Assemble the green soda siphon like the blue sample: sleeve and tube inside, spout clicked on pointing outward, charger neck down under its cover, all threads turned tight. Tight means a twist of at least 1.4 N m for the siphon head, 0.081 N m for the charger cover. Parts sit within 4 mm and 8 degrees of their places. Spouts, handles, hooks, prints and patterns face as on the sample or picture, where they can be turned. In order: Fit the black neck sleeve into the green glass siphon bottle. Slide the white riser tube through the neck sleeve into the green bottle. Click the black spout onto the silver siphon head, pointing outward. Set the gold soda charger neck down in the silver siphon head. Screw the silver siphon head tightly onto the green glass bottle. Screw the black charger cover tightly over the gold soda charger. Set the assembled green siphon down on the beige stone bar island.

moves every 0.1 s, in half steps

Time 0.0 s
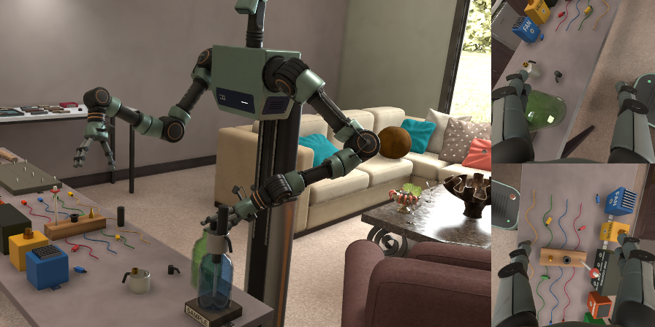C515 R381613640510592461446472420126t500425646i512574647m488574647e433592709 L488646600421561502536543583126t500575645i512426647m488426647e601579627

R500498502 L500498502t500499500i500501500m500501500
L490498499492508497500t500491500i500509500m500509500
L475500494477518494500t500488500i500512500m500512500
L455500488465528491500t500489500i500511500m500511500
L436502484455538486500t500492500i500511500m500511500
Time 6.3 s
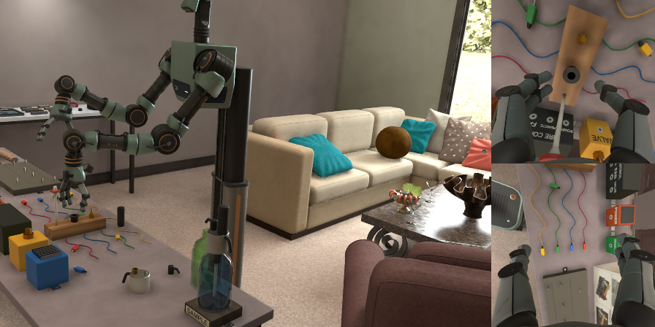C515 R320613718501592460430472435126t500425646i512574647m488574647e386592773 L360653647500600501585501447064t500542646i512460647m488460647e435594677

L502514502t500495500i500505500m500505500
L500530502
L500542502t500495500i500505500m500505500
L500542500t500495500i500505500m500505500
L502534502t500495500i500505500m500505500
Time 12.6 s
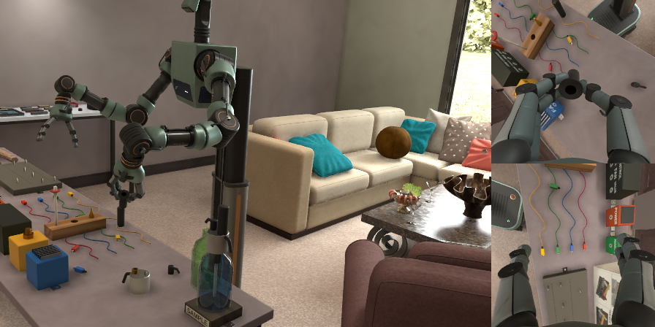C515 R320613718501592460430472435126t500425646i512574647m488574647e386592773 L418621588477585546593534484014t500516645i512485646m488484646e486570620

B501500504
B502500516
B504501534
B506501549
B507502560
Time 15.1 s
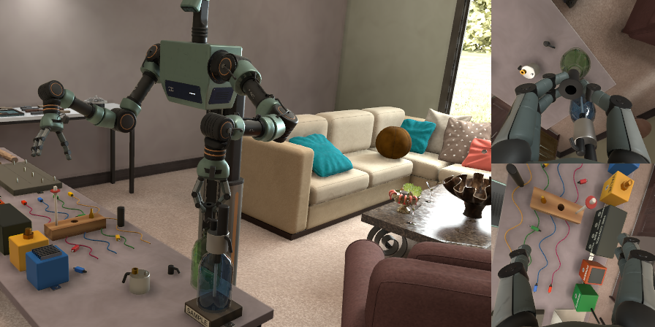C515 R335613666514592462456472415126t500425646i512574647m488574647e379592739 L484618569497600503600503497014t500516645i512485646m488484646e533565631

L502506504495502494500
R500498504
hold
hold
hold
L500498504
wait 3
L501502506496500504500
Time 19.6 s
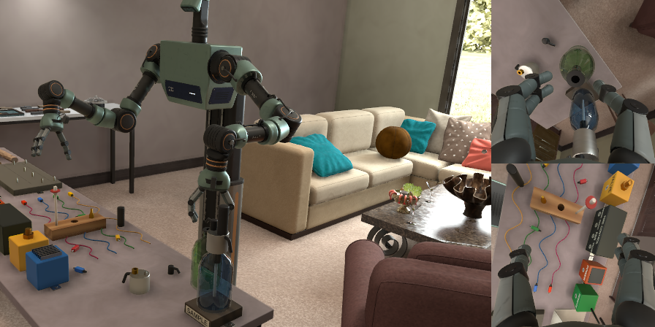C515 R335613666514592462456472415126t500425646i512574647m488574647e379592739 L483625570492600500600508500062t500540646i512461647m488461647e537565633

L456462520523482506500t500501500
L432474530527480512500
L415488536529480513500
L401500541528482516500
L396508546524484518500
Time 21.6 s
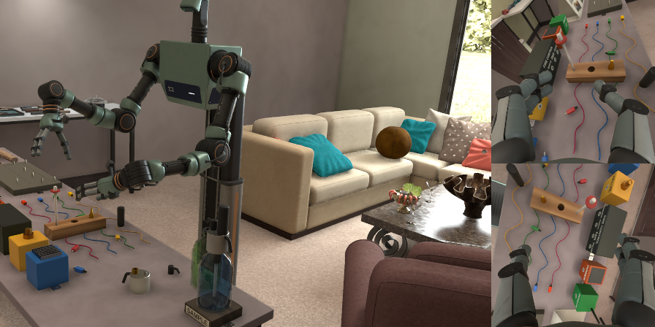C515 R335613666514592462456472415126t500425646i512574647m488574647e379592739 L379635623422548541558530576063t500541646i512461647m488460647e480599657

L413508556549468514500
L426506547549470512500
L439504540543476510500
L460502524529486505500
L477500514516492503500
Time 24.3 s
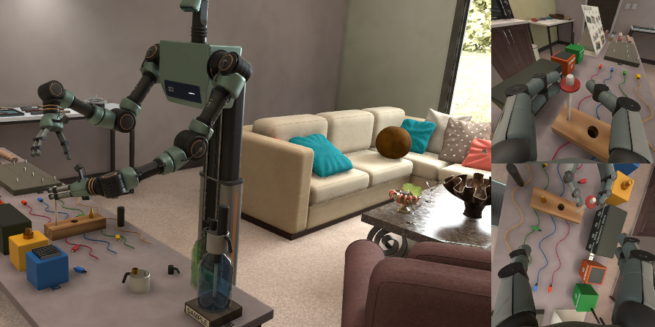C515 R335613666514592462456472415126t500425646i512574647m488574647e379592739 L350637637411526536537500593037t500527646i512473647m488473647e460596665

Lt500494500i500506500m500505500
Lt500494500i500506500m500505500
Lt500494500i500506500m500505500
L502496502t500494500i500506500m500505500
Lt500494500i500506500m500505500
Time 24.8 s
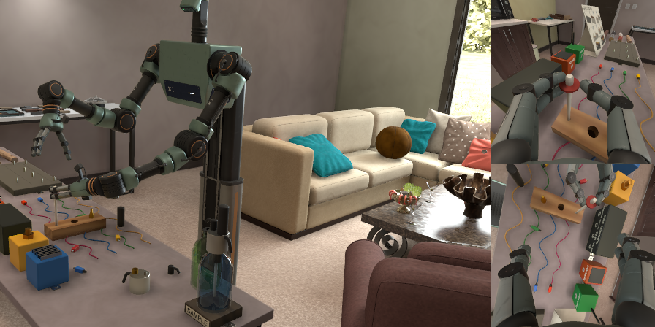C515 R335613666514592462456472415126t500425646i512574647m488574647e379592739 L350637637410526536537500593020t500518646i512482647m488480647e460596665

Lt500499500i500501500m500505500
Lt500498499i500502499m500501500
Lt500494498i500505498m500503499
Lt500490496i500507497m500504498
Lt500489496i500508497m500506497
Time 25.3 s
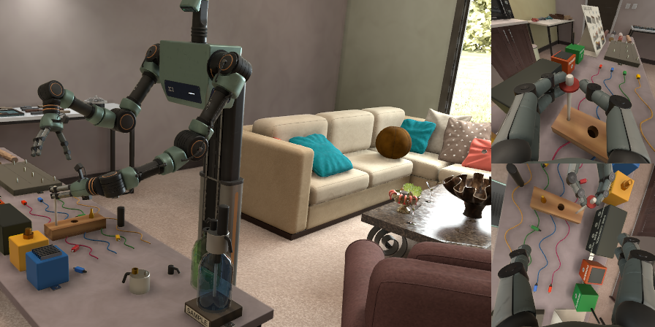C515 R335613666514592462456472415126t500425646i512574647m488574647e379592739 L350637637410526536537500593017t500517646i512483647m488482647e460596665

hold
Lt500491497m500506498
L502496502
L502490502
L502480502
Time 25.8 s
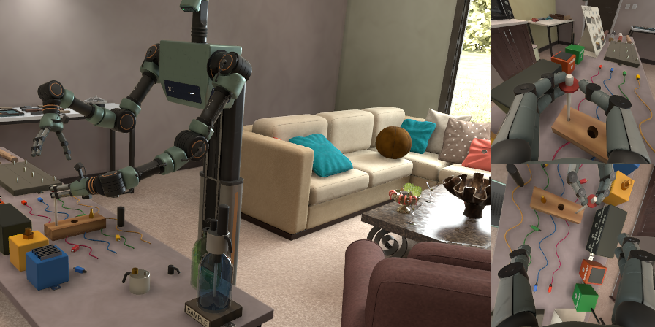C515 R335613666514592462456472415126t500425646i512574647m488574647e379592739 L350636637410526536537500593017t500516646i512483647m488482646e460596666

L502466502
L504456500500500502500
L511450493507494507500
L521448484511484515500
L536452471520472522500
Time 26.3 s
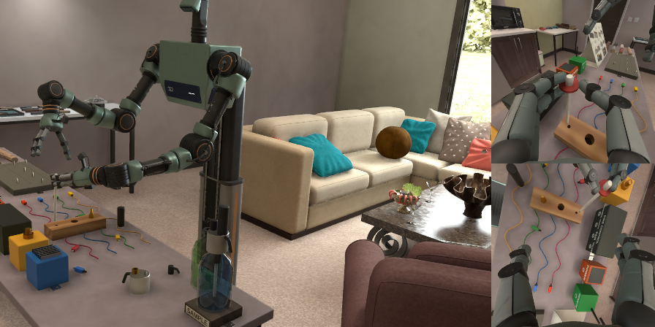C515 R335613666514592462456472415126t500425646i512574647m488574647e379592739 L352624634406517530530496595017t500516646i512483647m488482646e464599669

L548456457527464528500
L561460446531456531500
L573464437531448531500
L582468430531444529500
L586470430530444523500
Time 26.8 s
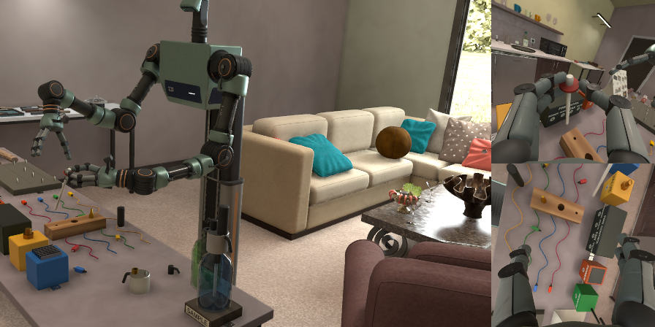C515 R335613666514592462456472415126t500425646i512574647m488574647e379592739 L370613616401489487491472596017t500516646i512483647m488482646e482606678

L588472430528442520500
L590474432525440514500
L593476435523440506500
L593474437518440502500
L578478451514450499500
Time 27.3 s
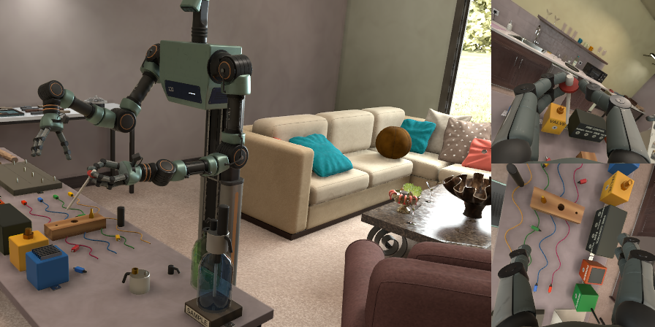C515 R335613666514592462456472415126t500425646i512574647m488574647e379592739 L395607597423490438449452571017t500516646i512483647m488482646e496608689

L563484464511460493500
L555482467509462493500
L565476462509458491500
L581472459509450485500
L595470457510444479500
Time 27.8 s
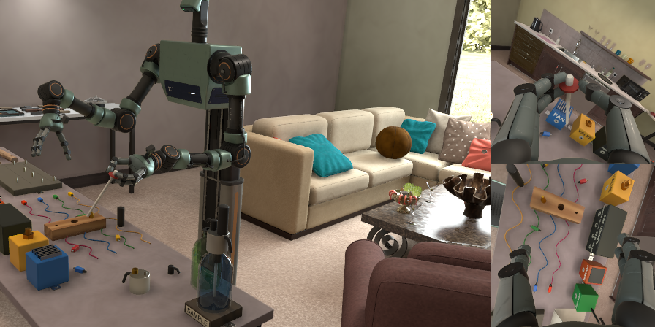C515 R335613666514592462456472415126t500425646i512574647m488574647e379592739 L414602586452504412421454541017t500516646i512483647m488482646e499608692

L601470457510442477500
L601468461508444477500
L603468465506442477500
L606468468508442479500
L608470472510442479500
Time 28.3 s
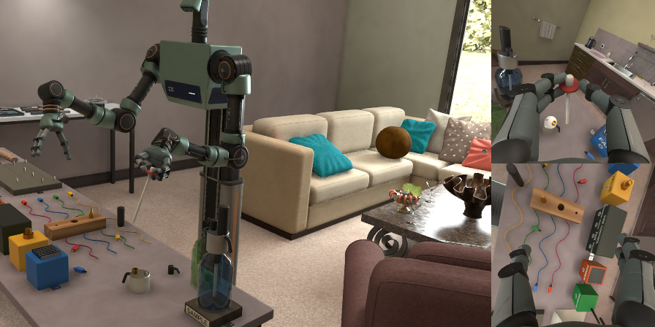C515 R335613666514592462456472415126t500425646i512574647m488574647e379592739 L442595576503516401405470492017t500516646i512483647m488482646e496608687

L612470474512438479500
L612474478514438479500
L611478480516438480500
L607484482518438482500
L595488485519446484500
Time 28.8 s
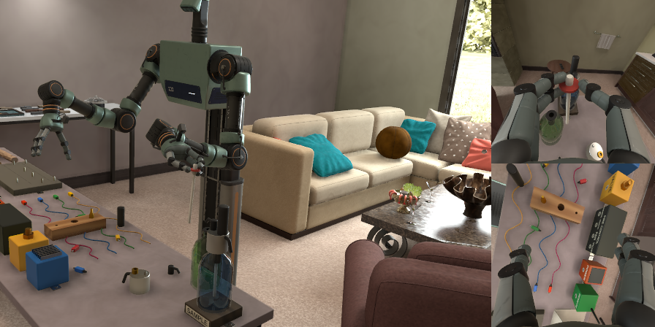C515 R335613666514592462456472415126t500425646i512574647m488574647e379592739 L472591570556524421420491441017t500516646i512483647m488482646e495605668

L575494489515458489500
L554498493511470493500
L530502497508482495500
L512502501
hold
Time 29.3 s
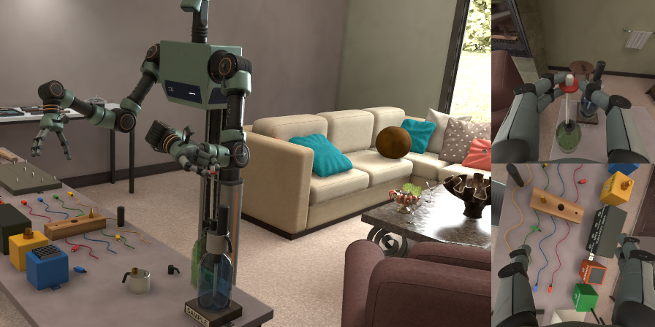C515 R335613666514592462456472415126t500425646i512574647m488574647e379592739 L482591569571526435433500426017t500516646i512483647m488482646e497601657

hold
hold
L502498502
hold
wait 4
L500496504
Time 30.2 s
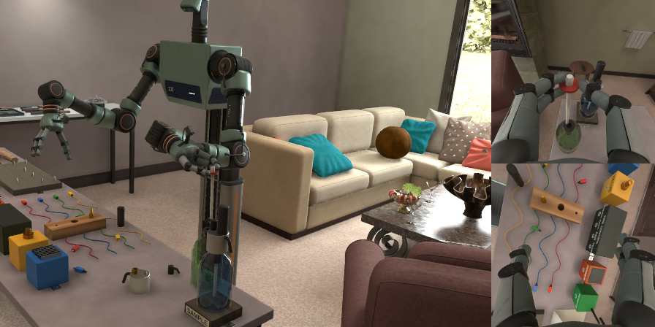C515 R335613666514592462456472415126t500425646i512574647m488574647e379592739 L482591569571526435433500426017t500516646i512483647m488482646e497601657

hold
L500498504
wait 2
L500504500
L500510498498500502500
L498514498498500504500
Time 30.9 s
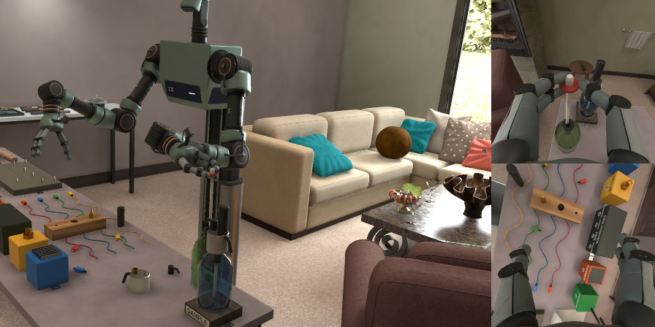C515 R335613666514592462456472415126t500425646i512574647m488574647e379592739 L482593569571526435433499426017t500516646i512483647m488482646e497601658

L500516498
L500520500
L500526502
L500536504
L502548504
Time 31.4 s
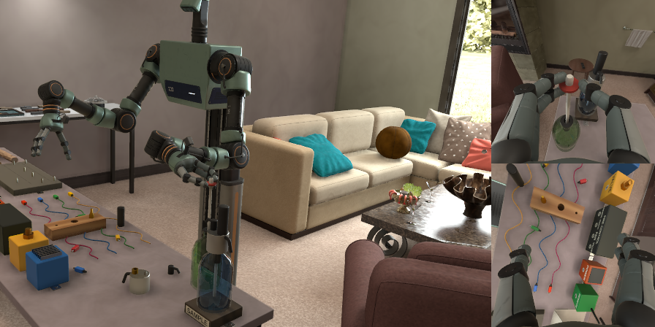C515 R335613666514592462456472415126t500425646i512574647m488574647e379592739 L481601568571527435433498426017t500516646i512483647m488482646e497602659

L502558504
L500560502
L500564502
L500564502
L500558504
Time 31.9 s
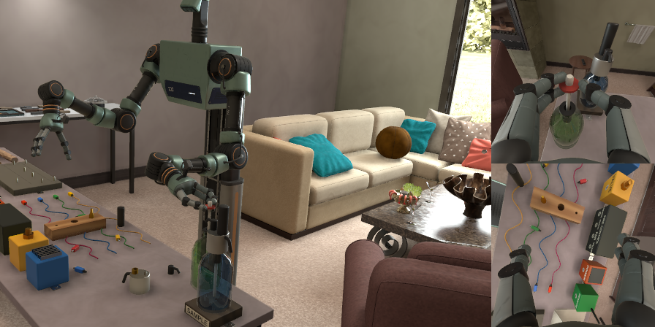C515 R335613666514592462456472415126t500425646i512574647m488574647e379592739 L481618568571527435433498426017t500516646i512483647m488482646e495603664

L500550504
L502542504
L502532502
L500522502
L500514502
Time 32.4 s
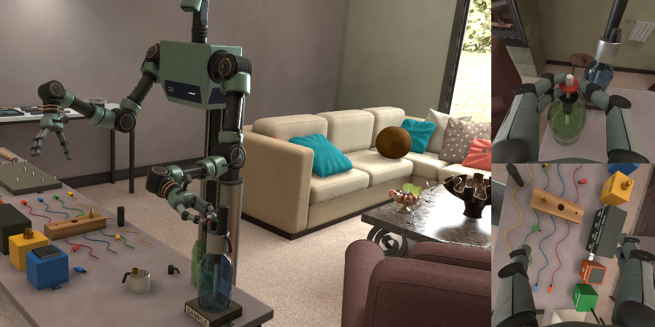C515 R335613666514592462456472415126t500425646i512574647m488574647e379592739 L481628568571527435433498426017t500516646i512483647m488482646e494604665

hold
hold
hold
Lt500495498i500504499m500503499
Lt500499500i500501500m500501500
Lt500502500i500498500m500498500
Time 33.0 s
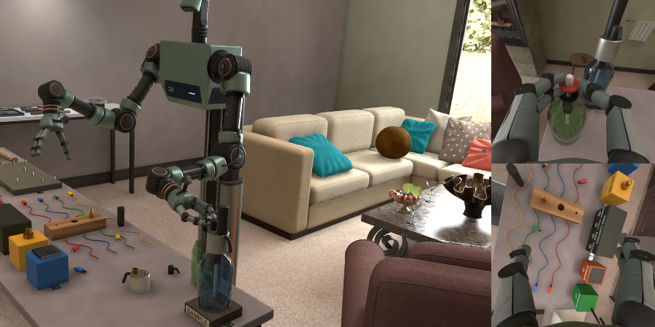C515 R335613666514592462456472415126t500425646i512574647m488574647e379592739 L481629568571527435433498426018t500517646i512482647m488481646e494604665

Lt500503500i500497500m500497500
Lt500504500i500496500m500496500
Lt500509500i500493500m500492500
Lt500513500i500488500m500487500
hold
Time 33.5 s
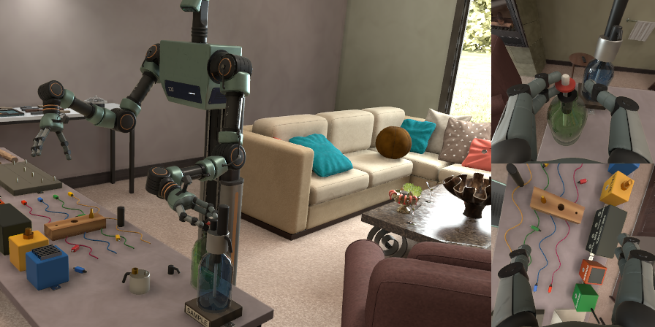C515 R335613666514592462456472415126t500425646i512574647m488574647e379592739 L481629568571527435433498426040t500529646i512472647m488471647e494604665

hold
hold
Lm500500501
Lm500502500
Lm500502500
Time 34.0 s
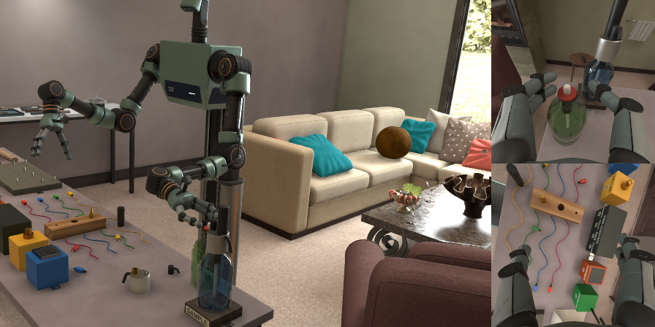C515 R335613666514592462456472415126t500425646i512574647m488574647e379592739 L481628568571527435433498426048t500533646i512468647m488467647e494604665

hold
hold
hold
hold
hold
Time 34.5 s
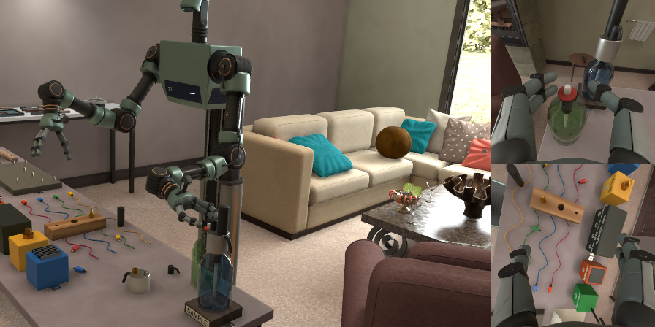C515 R335613666514592462456472415126t500425646i512574647m488574647e379592739 L481628568571527435433498426047t500533646i512468647m488468647e494604665

hold
hold
hold
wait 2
L489496513t500501500
L478494524
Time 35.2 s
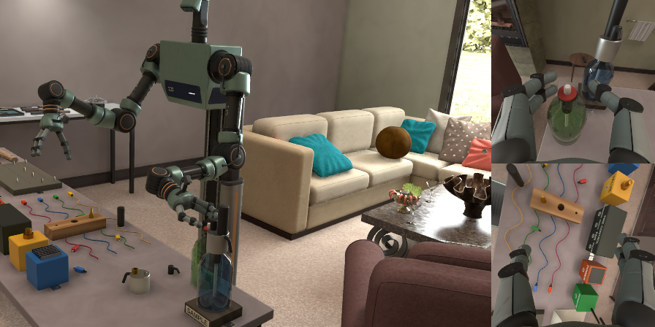C515 R335613666514592462456472415126t500425646i512574647m488574647e379592739 L481628568571527435433498426047t500533646i512468647m488468647e493604666

L467490531498504498500
L459490530495512494500
L452494524493524489500
L447498519488536483500
L447502509488548477500
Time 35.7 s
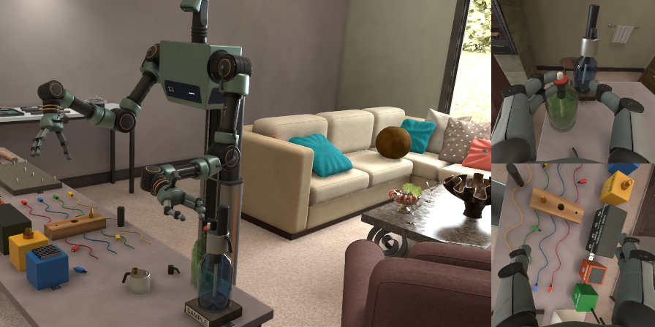C515 R335613666514592462456472415126t500425646i512574647m488574647e379592739 L468627575561518423421500438048t500533646i512468647m488468647e489607677

L448506501490556473500
L447512497491562471500
L447518497493566470500
L453522494497566470500
L457528494501566470500
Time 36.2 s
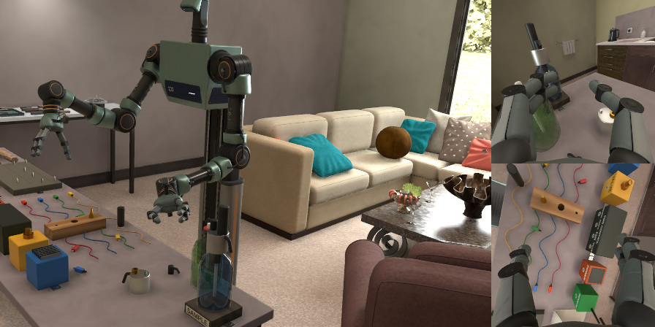C515 R335613666514592462456472415126t500425646i512574647m488574647e379592739 L454630574518503402403519483048t500533646i512468647m488468647e500608686

L463530493503564470500
L467532493505566467500
L473528492507566467500
L479524492509566467500
L483518493511566467500
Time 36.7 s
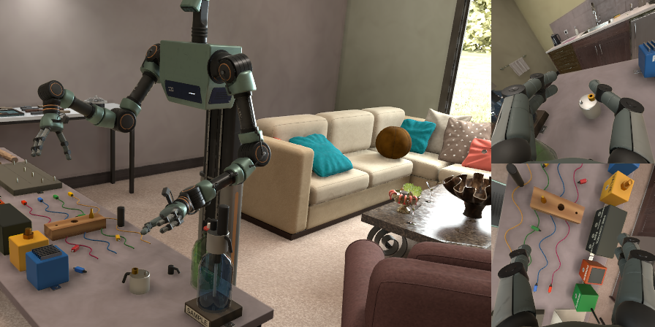C515 R335613666514592462456472415126t500425646i512574647m488574647e379592739 L443639572457512411423547544048t500533646i512468647m488468647e519603679

L486514495511564465500
L492512497513562463500
L498514496514560459500
L506514499514556455500
L512516503514550453500
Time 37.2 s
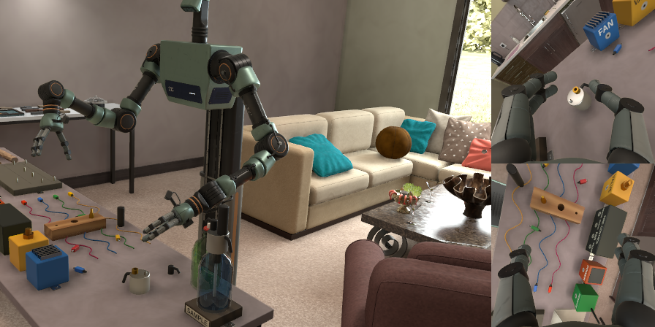C515 R335613666514592462456472415126t500425646i512574647m488574647e379592739 L441644571426543448479558578048t500533646i512468647m488468647e531592660

L519520506514546451500
L523522510513544447500
L530526515513538445500
L532530517513532443500
L534532521515528438500
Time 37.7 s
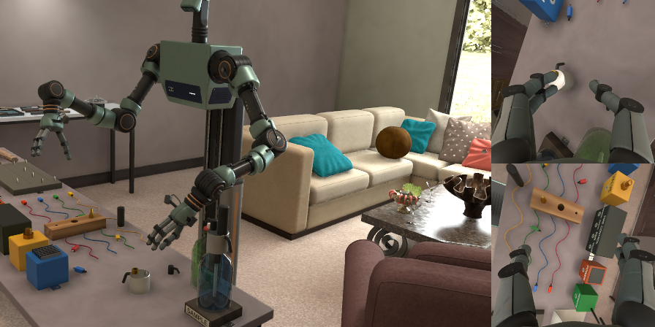C515 R335613666514592462456472415126t500425646i512574647m488574647e379592739 L448652574444581481536544582048t500533646i512468647m488468647e527588649

L530530523515524440500
L526526526515518440500
L521520528513512443500
L512516527512508453500
L506512524509506465500
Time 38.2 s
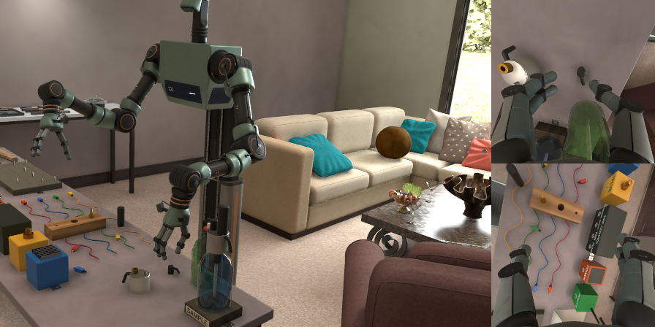C515 R335613666514592462456472415126t500425646i512574647m488574647e379592739 L456660580489599497562509578048t500533646i512468647m488468647e509593646

L501508516506504477500
L501506510503502488500
L501504506
hold
hold
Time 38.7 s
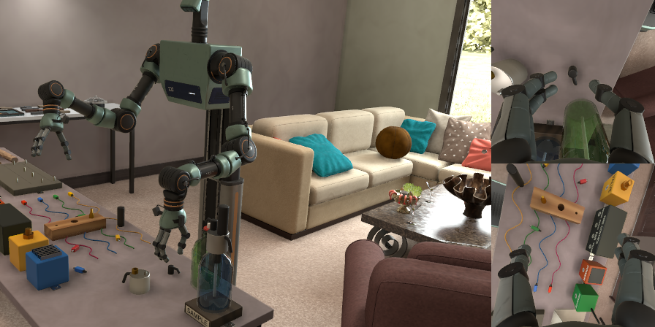C515 R335613666514592462456472415126t500425646i512574647m488574647e379592739 L456662582500600500564500577048t500533646i512468647m488468647e502595647

hold
hold
L498514504t500494500i500506500m500505500
L499530506
L499542508t500494500i500506500m500505500
L501542506498502500500t500494500i500506500m500505500
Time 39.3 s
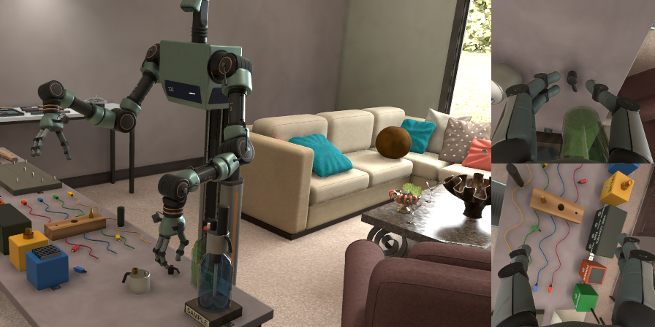C515 R335613666514592462456472415126t500425646i512574647m488574647e379592739 L456669583500600500564500577037t500527646i512474647m488473647e500596648

L500534504t500494500i500506500m500505500
L500520502t500494500i500506500m500505500
L500506502t500494500i500506500m500505500
Lt500494500i500506500m500505500
Lt500494500i500506500m500505500
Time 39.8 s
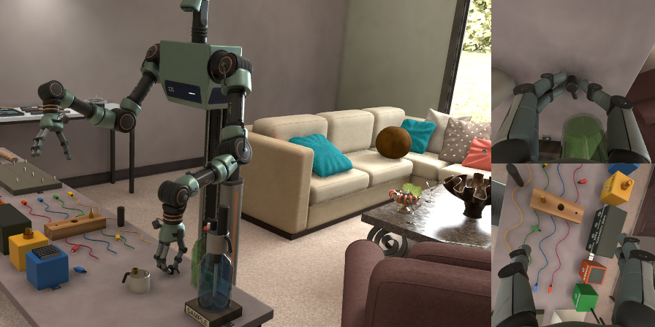C515 R335613666514592462456472415126t500425646i512574647m488574647e379592739 L456673583500600500564500576019t500518646i512483647m488480647e498596648

Lt500494500i500506500m500505500
Lt500494500i500506500m500505500
Lt500494500i500506500m500505500
Lt500499500i500504500m500501500
Lt500489495i500509496m500508497
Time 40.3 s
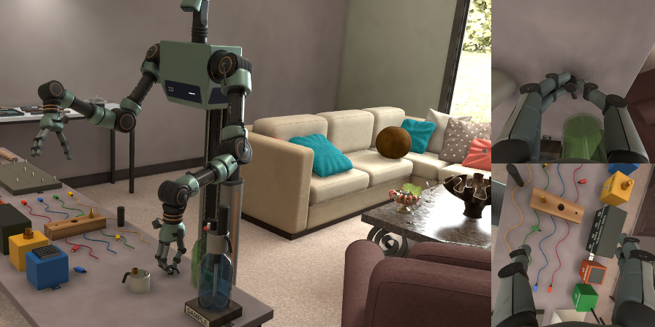C515 R335613666514592462456472415126t500425646i512574647m488574647e379592739 L456673583500600500564500576010t500514647i512488648m488484647e498596648

Lt500479488i500516492m500516493
Lt500471482i500522488m500523489
Lt500473484
hold
Lm500523489
L500490502
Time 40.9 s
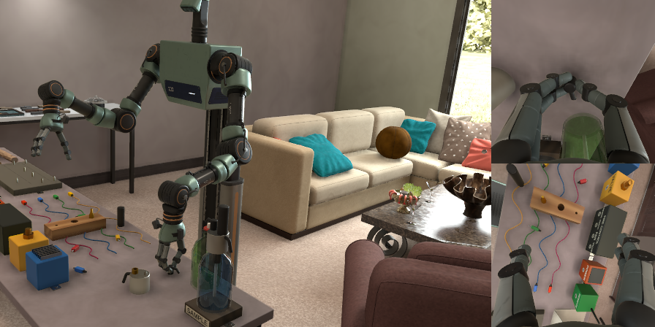C515 R335613666514592462456472415126t500425646i512574647m488574647e379592739 L456673583500600500564500576005t500510644i512490646m488485646e498596648

L498480504
L493466507502498496500
L481456512503494490500
L462448520504492482500
L442444529504492476500
